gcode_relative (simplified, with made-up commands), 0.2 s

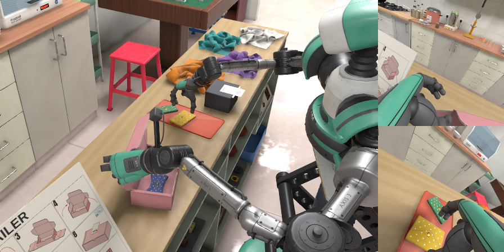R 510 -330 67, 0 1 -100, 84 -54 -1, 70, tips 15 4 124, 23 89 125, 7 89 125, -10 40 66, -21 39 59. L 622 157 203, 26 -71 -65, -91 -40 8, 40, tips 15 -19 124, 24 -74 125, 6 -74 125, -10 -40 66, -21 -39 60. Base. Camera 410 885 873, 5 -80 -59, -99 -10 5

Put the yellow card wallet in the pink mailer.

T1 G91 G1 X-0.5 Y0.0 Z-2.6 A0.0 B0.0 C0.0 S70.0
